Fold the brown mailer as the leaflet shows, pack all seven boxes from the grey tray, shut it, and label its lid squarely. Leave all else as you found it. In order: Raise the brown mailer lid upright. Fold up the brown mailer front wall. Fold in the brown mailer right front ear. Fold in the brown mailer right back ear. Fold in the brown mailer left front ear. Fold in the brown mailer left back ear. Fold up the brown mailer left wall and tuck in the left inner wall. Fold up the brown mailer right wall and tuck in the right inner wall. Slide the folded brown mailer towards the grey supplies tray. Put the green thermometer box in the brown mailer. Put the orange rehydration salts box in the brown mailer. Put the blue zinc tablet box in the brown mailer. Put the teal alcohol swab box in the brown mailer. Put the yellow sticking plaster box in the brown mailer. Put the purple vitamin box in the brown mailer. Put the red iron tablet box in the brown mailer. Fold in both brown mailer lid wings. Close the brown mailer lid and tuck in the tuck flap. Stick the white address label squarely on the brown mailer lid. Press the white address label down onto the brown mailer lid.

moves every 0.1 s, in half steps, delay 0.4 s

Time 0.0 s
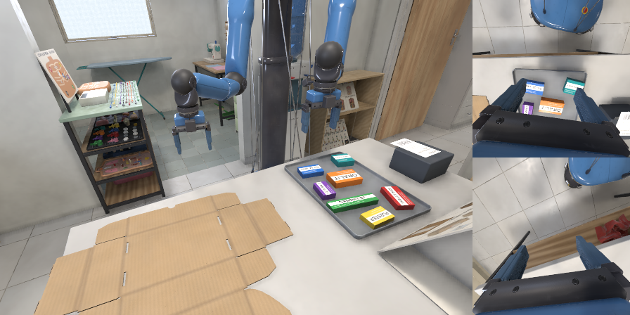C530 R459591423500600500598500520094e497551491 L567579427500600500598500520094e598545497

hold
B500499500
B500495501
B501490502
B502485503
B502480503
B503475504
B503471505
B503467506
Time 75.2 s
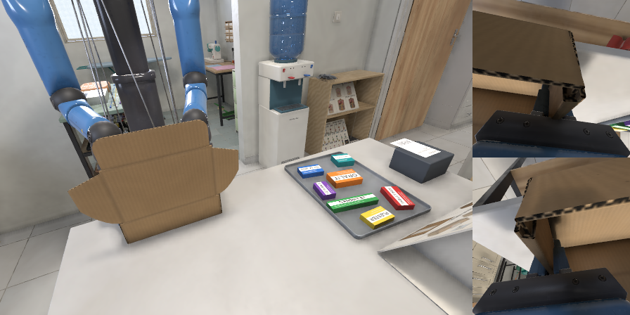C530 R422606355517586453593502537015e356545438 L478609379518588456593499537013e457545483

R497530499
hold
hold
hold
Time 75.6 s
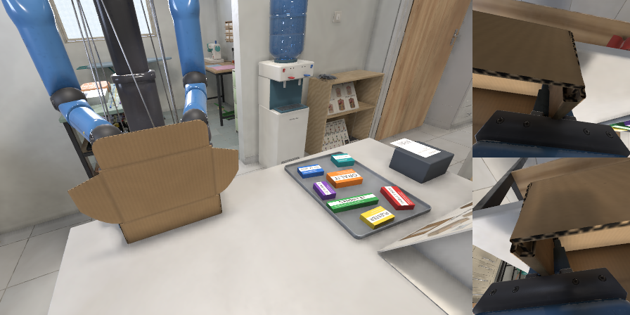C530 R422608355517587453593503538015e357545438 L478609379518588456593499537013e457545482

hold
R501512497498502497490 L499504498495502498500
R502496499499504494500 L497494499494502501500
R503490498 L497488499
R503486498 L498484501
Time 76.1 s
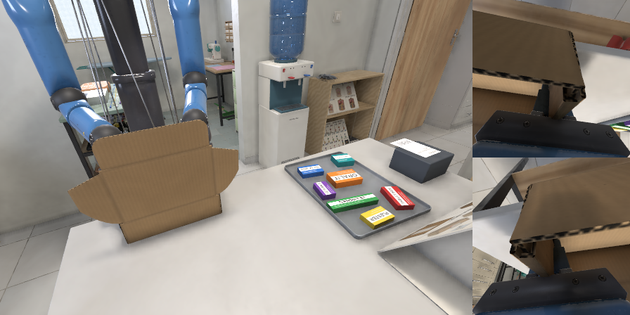C530 R422609355516587454593502538014e357545437 L478609379519588456593499537013e457545482

hold
hold
hold
R501500497 L496500497
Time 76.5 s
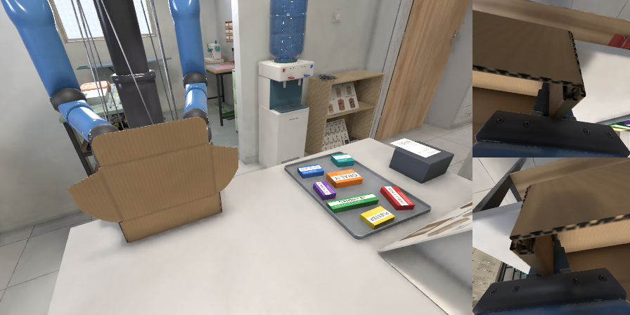C530 R423607355518587454593500537013e356545439 L478607379518587454593500537013e457545484

hold
hold
hold
B500501500
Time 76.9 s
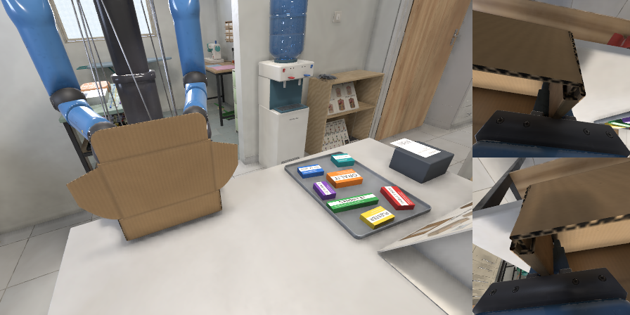C530 R422606355518587453593500537013e356545439 L478606379518587454593500537013e457545485

B504506500
B510516500
B516528500
B522538500
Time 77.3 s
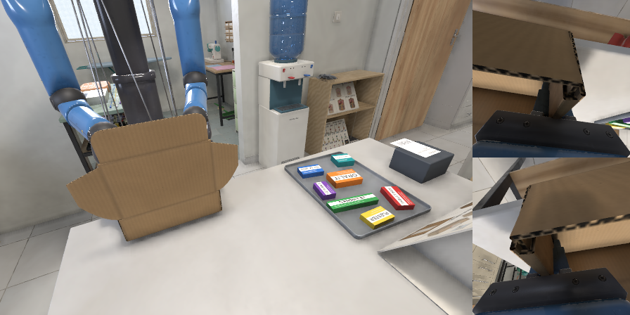C530 R422606355518587453593500537013e356545439 L478606379518587454593500537013e457545484

B527546500
B529551500
B530553500
B530552500
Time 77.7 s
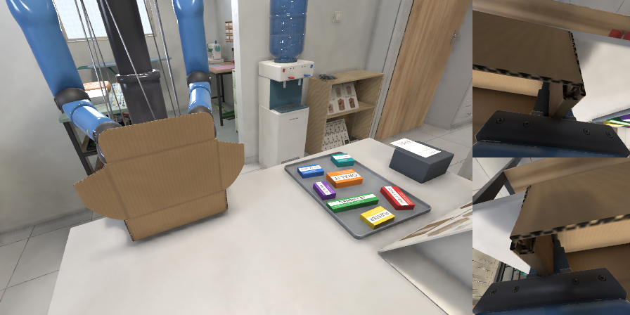C530 R429606354519586453593500537013e363545438 L484606378519587454593499537013e465545484

B528549500
B525543500
B520535500
B514525500
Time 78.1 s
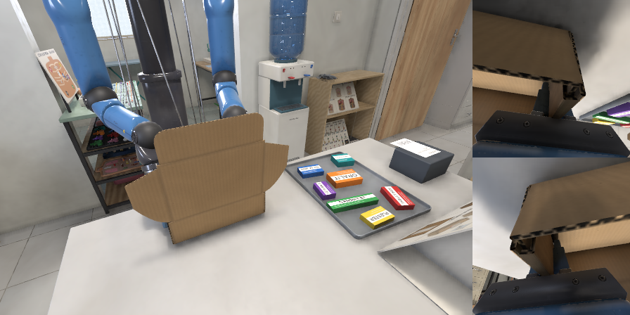C530 R459606351518587453593500537013e395545434 L514607374518587454593500537013e496545480

B508513500
hold
hold
hold
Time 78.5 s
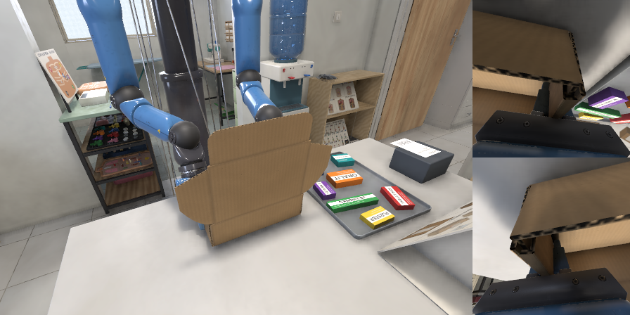C530 R478606349518587453593501537013e410545432 L533607372518587454593500537013e511545478

hold
hold
hold
hold
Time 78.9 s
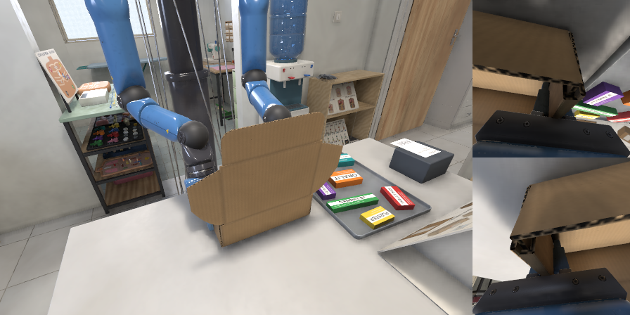C530 R480606348518587453593500537013e414545432 L536606372519587454593500537013e515545477

hold
hold
R515498482502498499500 L510496490500500500500
R533500468502496499500 L523498480500498500500
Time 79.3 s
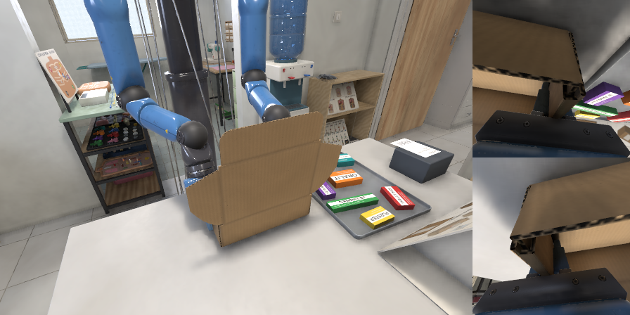C530 R481606348518587453593501537013e414545432 L536607372518587454593500537013e515545477

R530506472 L522504481498498501500
R520510482500498500517 L512510489497500499517
R507508492
R501502497502502499500
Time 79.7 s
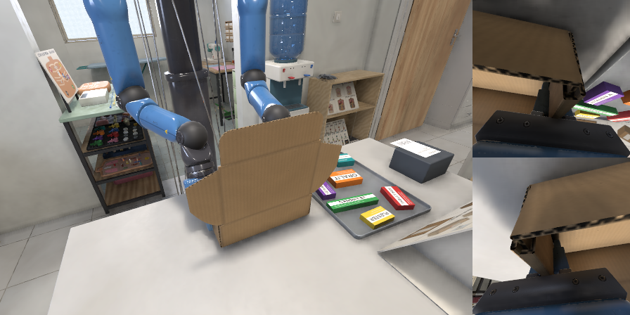C530 R482606347519587454593500538013e415545431 L537606371519587454593500538013e515545476

hold
hold
hold
R499494498 L501494497
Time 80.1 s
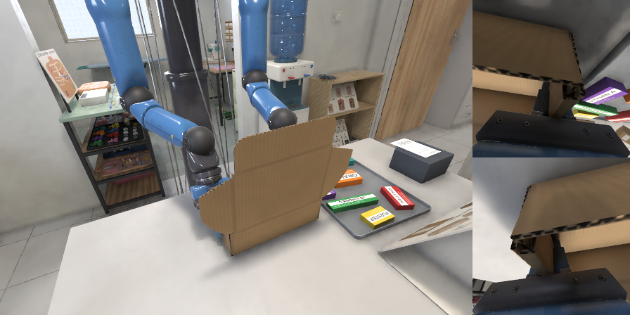C530 R486608343520587454591500540013e419545426 L541608368520587455592500540013e516545473

R499456498 L502456499
R498416501 L500414500
R498396501 L498396501
R496400500500500500505 L504402503501496502503
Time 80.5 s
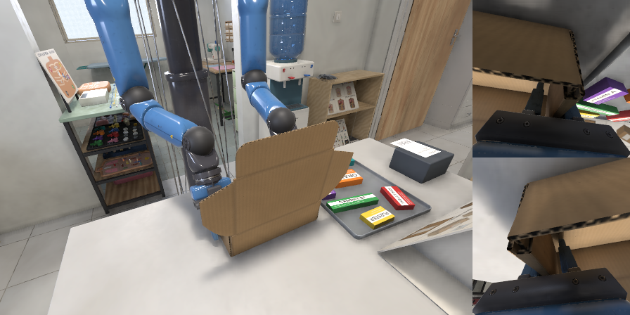C530 R486608343520587454592500539030e419545426 L540607368520586454592500539030e516545473

R481438499 L533444509505470513500
R464480497503500501504 L561490514508444523507
R454500496505500502500 L571512516510434526500
R452500497505500502506 L568512515511432528504
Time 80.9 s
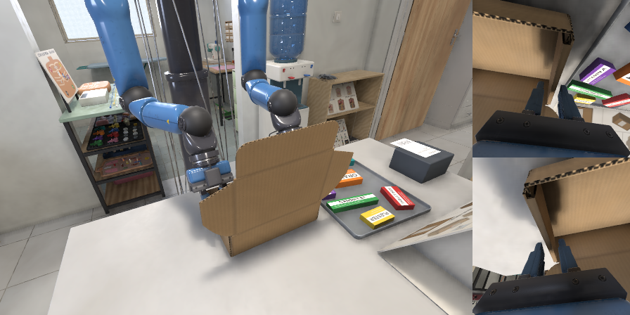C530 R486590343520587454592499539030e419545427 L540589368520586453592500539030e515545474

R453500498504500503500 L561512512513430527500
R454498500504500503504 L558512506512430525504
R454498500504500503500 L556514494510432526500
R453498498504500503500 L557514480510432526503
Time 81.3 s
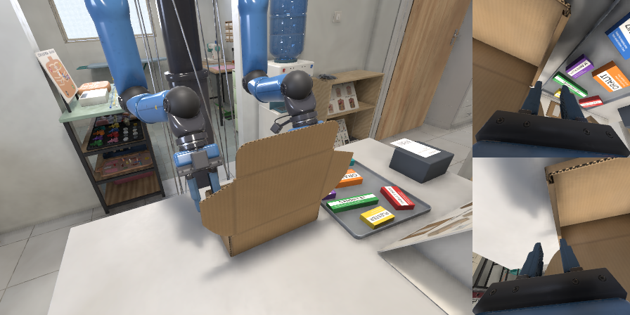C530 R479584342520588456592499539035e417545429 L551586371521591465573509568037e517545468

R452500497504500503500 L559514467510432526500
R458500498504502503500 L556512464509436525500
R474500498 L533506477506460515500
R491500500501500502505 L512500493
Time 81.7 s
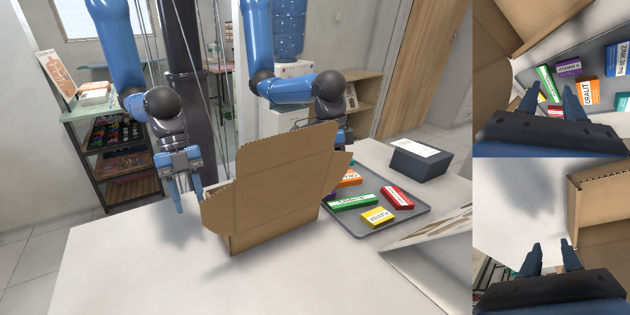C530 R468584342518589459592499540038e414545433 L565590371513598485519513597048e526542450

hold
hold
R500498500500500500497
L499500498500500500500
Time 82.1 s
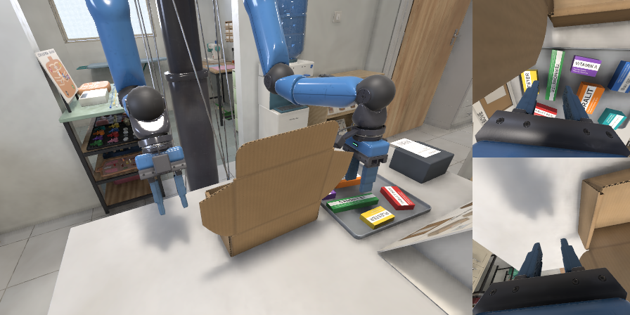C530 R461584342517591461592500539038e414545435 L575592365503600494481507598048e534537439

hold
hold
hold
hold
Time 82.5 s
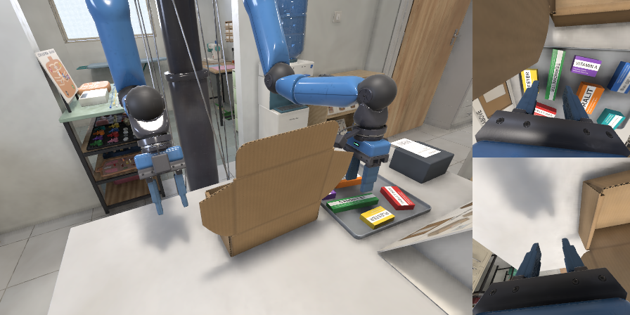C530 R460584342517591461592500539043e414545434 L575592366503600493481507598048e534537439

hold
hold
R498500501
hold
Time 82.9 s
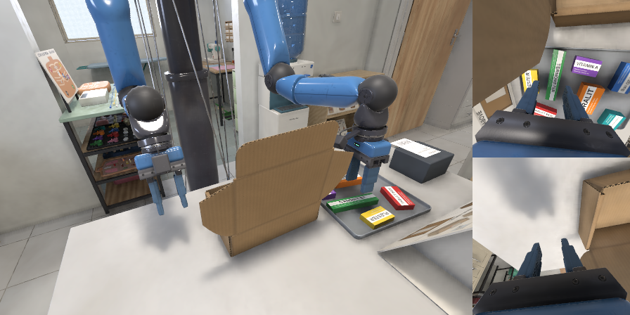C530 R460584342517591461592500539040e414545434 L575592365503600493481507598048e534537439

hold
hold
L506500503502500508500
L515502506503500519500
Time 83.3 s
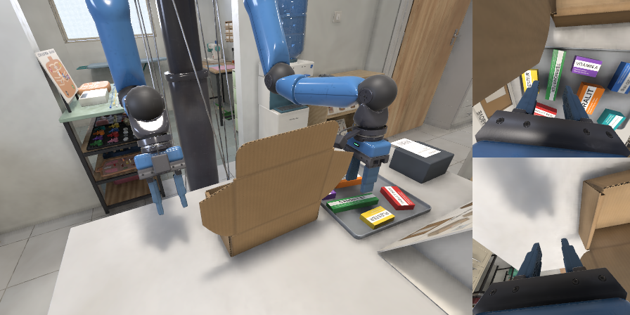C530 R460584342517591461592500539040e414545434 L575592365503600493481507598048e534537439

L519502505504498520500
L516508505503498519500
L512538505502500512500
L506566503501500506500
L501572502
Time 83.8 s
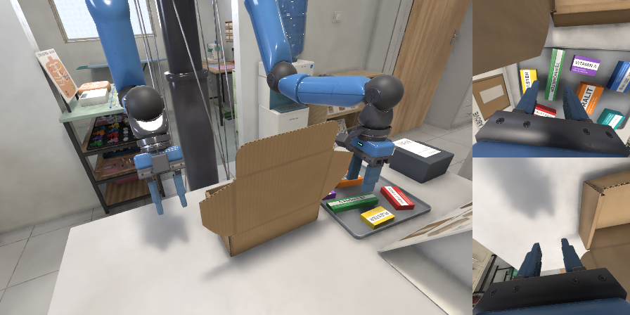C530 R460584342517591461592500539040e414545435 L577592366494600495480504598048e538535436

L500560500
L500536500
hold
hold
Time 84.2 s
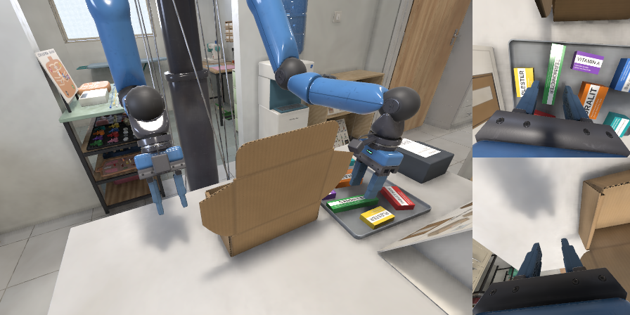C530 R460584342517591461592500539040e414545435 L579600367486599497479500598048e542533434

L500498500500500500475
hold
hold
hold
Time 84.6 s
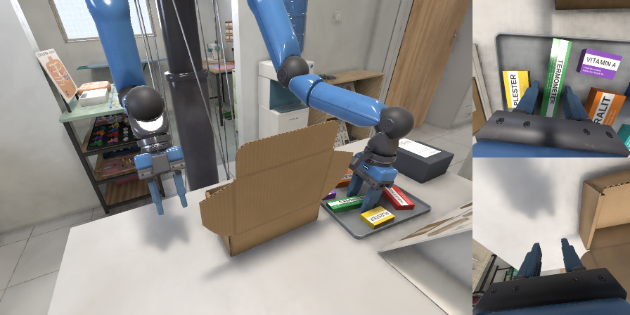C530 R460584342517591461592500539040e414545435 L579609367486599497479500598048e543532433

hold
hold
L498492501
L500456500
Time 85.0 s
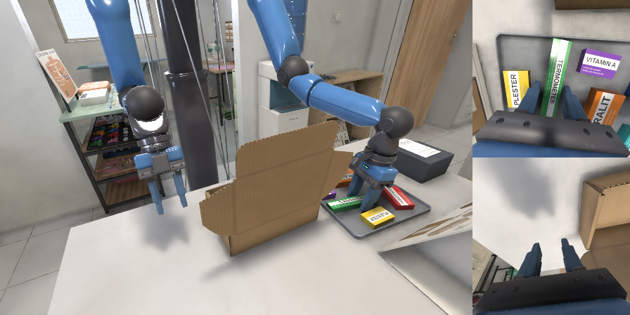C530 R460584342517591461592500539040e414545435 L579609367486599497479500598030e543532433

L500424500
L500442500
L499480503
hold
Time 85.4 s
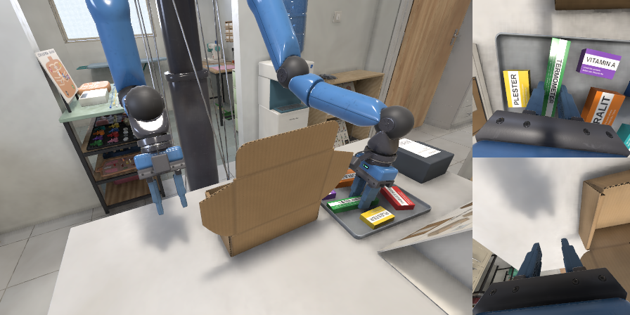C530 R460584342517591461592500539040e414545435 L579607367486599497479500598029e542533434

L500500500
hold
hold
L500498500
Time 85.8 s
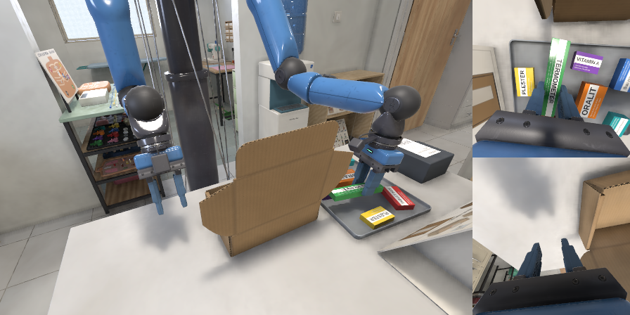C530 R460584342517591461592500539040e414545435 L579598367486599497479500598029e542533434

hold
L501498497
hold
L500498500
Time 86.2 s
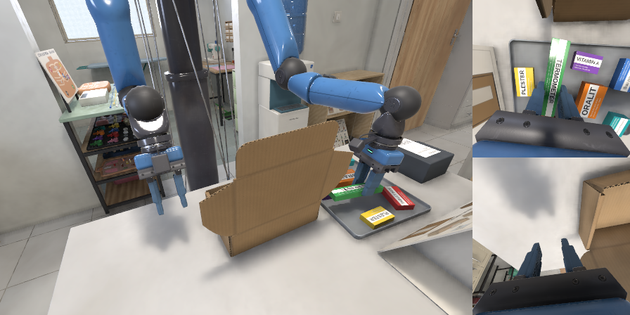C530 R460584342517591461592500539040e414545434 L579598367486599497479500598029e541533434

hold
L498508501
L500524500
L500534500
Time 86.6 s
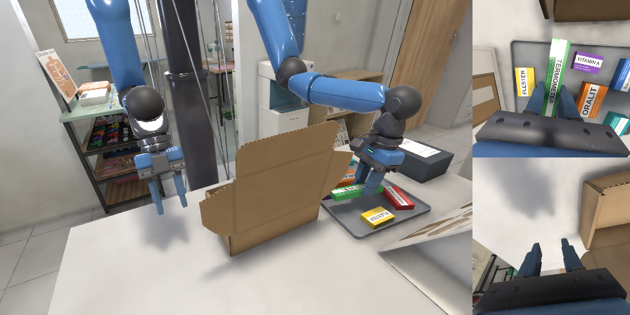C530 R460584342517591461592500539040e414545435 L579597367486599497479500598029e542533434

L500538500
L500530500499500498519
hold
L500500500500500500500
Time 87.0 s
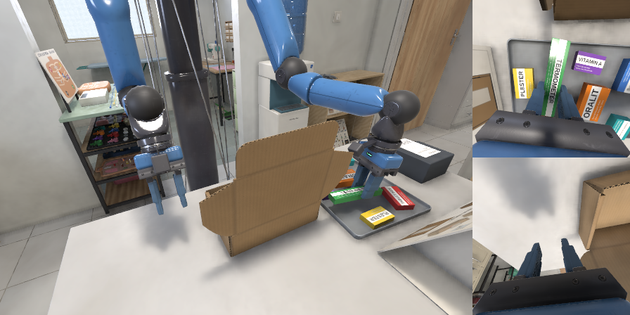C530 R460584342517591461592500539040e414545435 L579601367486599497479500598029e542533434

hold
hold
hold
L498506501
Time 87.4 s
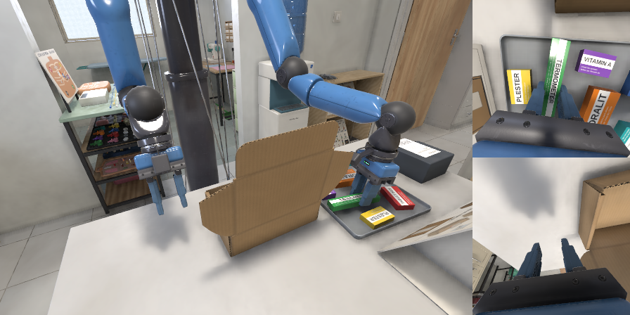C530 R460584342517591461592500539040e414545435 L579606367487599497479500598029e542533433

L498516501
L500518500500500500460
L500508500500500500460
L501500502500500500460
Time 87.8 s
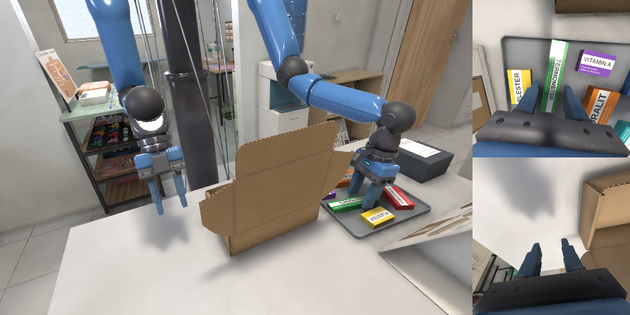C530 R460584342517591461592500539040e414545435 L579606367486599497479500598048e542532433

hold
L500500500500500500462
hold
L500488500
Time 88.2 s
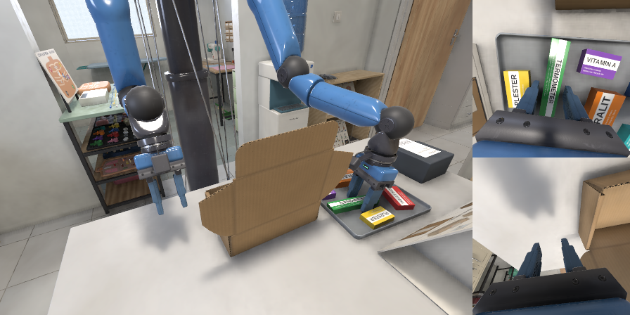C530 R460584342517591461592500539040e414545435 L579609367486599497479500598038e543532433

L500468500
L500452500
L498448501
L498460501
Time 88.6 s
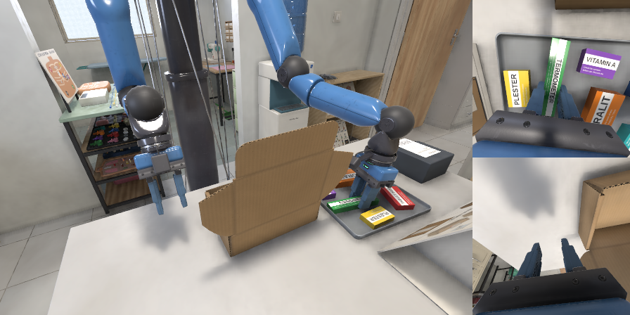C530 R460584342517591461592500539040e414545435 L579608367486599497479500598028e543532432

L500482500
L500496500
hold
hold
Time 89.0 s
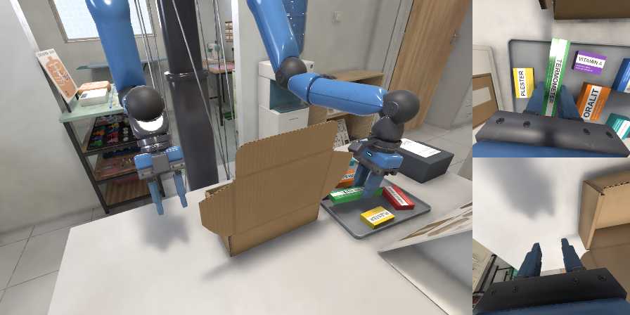C530 R460584342517591461592500539040e414545434 L579599367487599497479500598028e542533434

L474472524497496499500
L446448546495492498500
L422444550494492497500
L412452540495492498500
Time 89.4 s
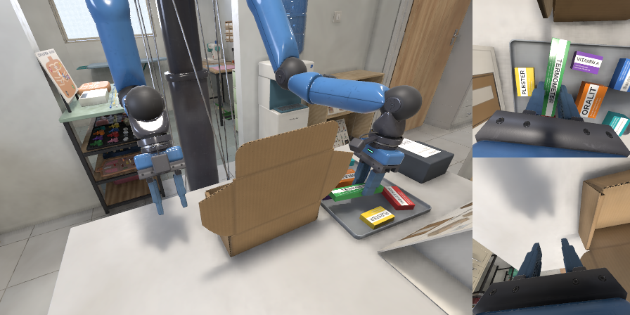C530 R460584342517591461592500539040e414545435 L579598367486599497479500598028e542533434

L403464524496490500500
L399474508496490500500
L396484498496492500500
L393492493496492500500
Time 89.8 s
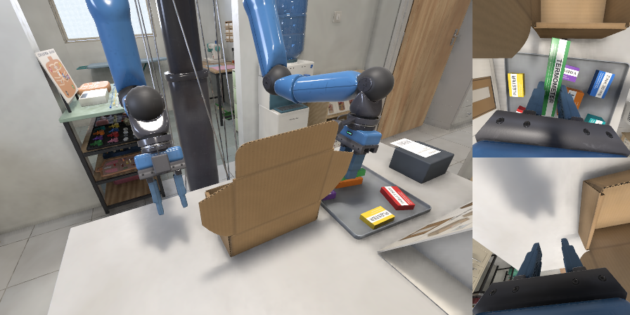C530 R460584342517591461592500539040e414545434 L564586376489599491474505596028e530541448

L393500489495492498500
L393504484495492498500
L394510481494492501500
L400516480496492500500
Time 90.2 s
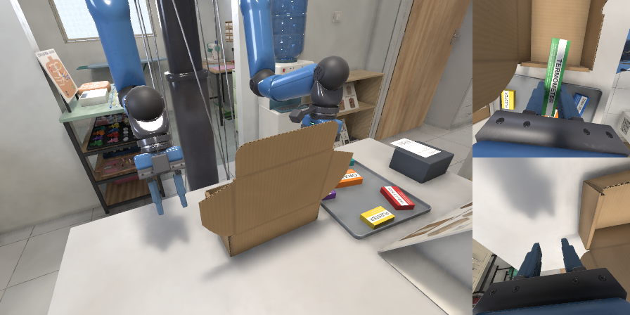C530 R460584342517591461592500539040e414545435 L544583377490599488468508594028e523544455

L419536486501494502500
L440558490507496505500
L469582497514498508500
L490596503517500509500
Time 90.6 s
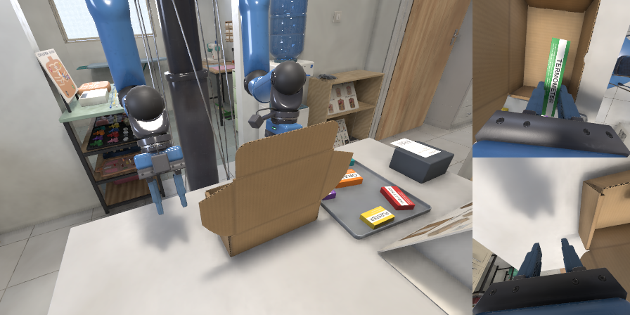C530 R460584342517591461592500539040e414545434 L519585373493598483461512591028e517545460

L499580503510500506500
L501552502504500503514
L498524501500500500512
L498506501
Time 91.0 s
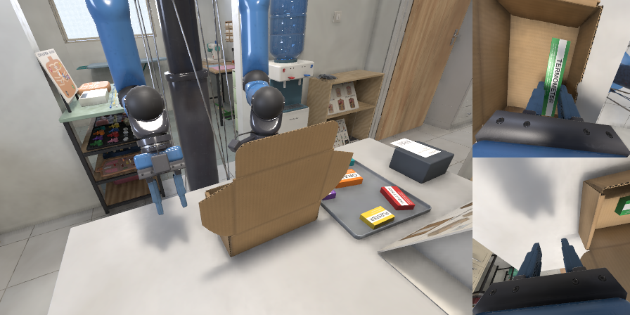C530 R460584342517591461592500539040e414545434 L510602372488599493459502591028e516544456

hold
hold
L502500499
L502492499
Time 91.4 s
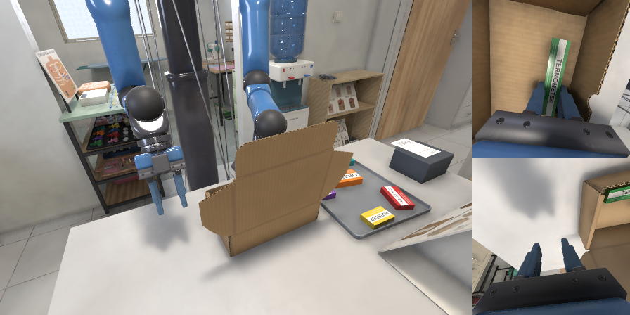C530 R460584342517591461592500539040e414545435 L510609372487599494459500591032e516544455

L501454497492500498500
L503414496485500494500
L509402500483500491500
L521412504486502492506
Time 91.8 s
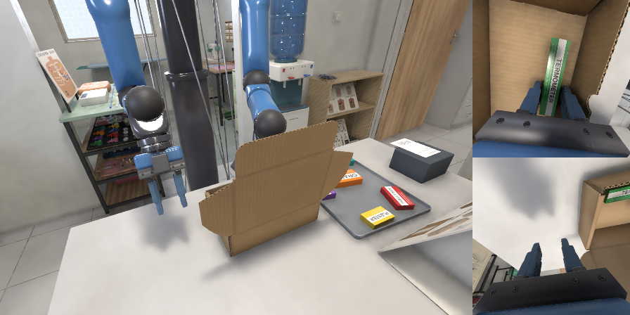C530 R460584342517591461592500539040e414545435 L510609372487599494459500591040e516544455

L552444515494506494500
L584476524502508495511
L600496531506508494500
L604502534506510494517
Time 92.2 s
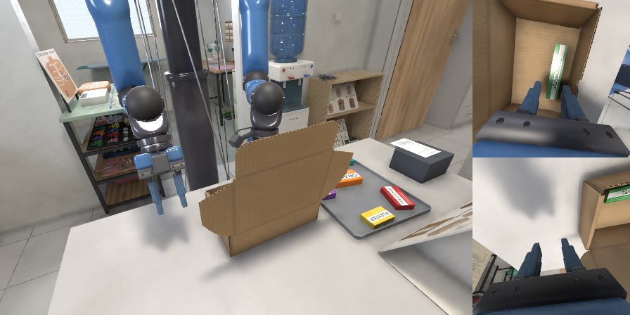C530 R460584342517591461592500539040e414545434 L512591372492598484460512591040e516544459

L605506536505510493500
L605508536505510493522
L605512536505510493500
L604514534505510493526
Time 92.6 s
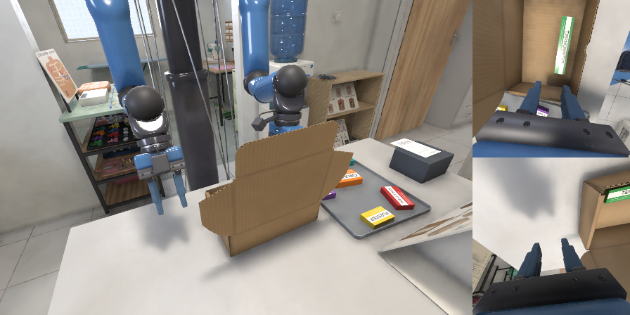C530 R460584342517591461592500539040e414545435 L533586378495599485467512594040e518545463

L602514535506510494500
L604514534506510494505
L605514533507510492500
L598512532505508493500
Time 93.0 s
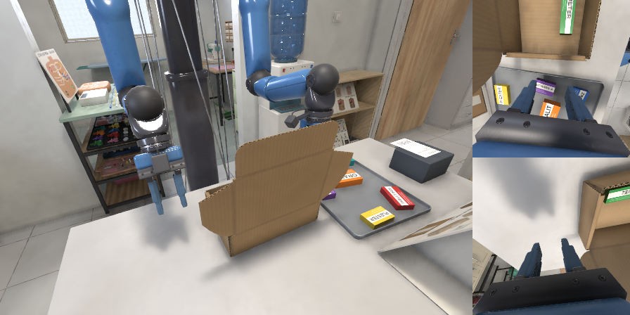C530 R460584342517591461592500539040e414545435 L555589385498599489474511596069e521545462

L562506521504504495500
hold
hold
hold
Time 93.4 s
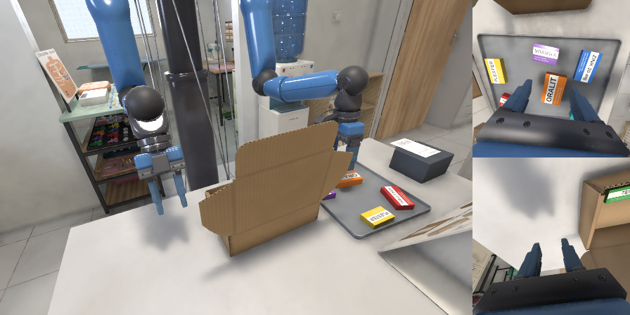C530 R460584342517591461592500539040e414545435 L575591392501600492481508598074e525544459

hold
L499540503506500503500
L499580503512500505500
L498582501509500504500
